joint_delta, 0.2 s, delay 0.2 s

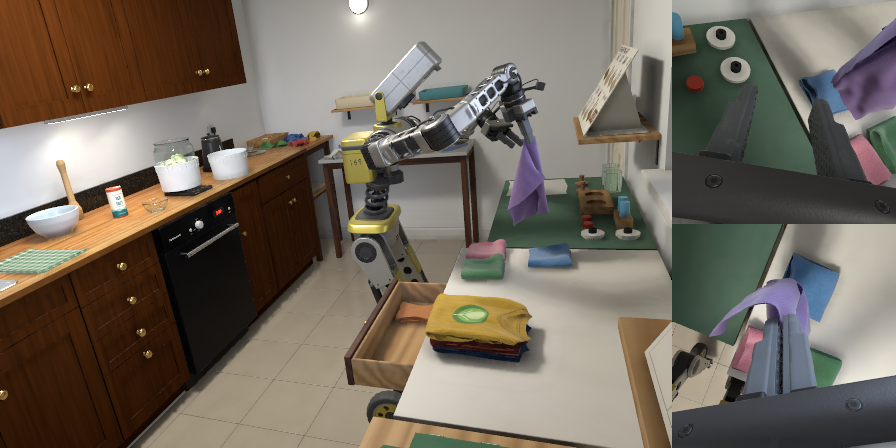R joints 108 38 -78 88 93 -98 18, 517 -170 1186, 31 9 -95, 54 -84 9, 2. L joints 66 50 -52 127 58 -64 38, 477 82 1125, 65 -55 -52, -60 -80 8, 40. Torso joints 434. Base. Camera 478 -1814 1501, -34 89 -31, 94 31 -14

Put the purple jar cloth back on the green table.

R498413489429473508562504 L497451501484427546499500 B500500500
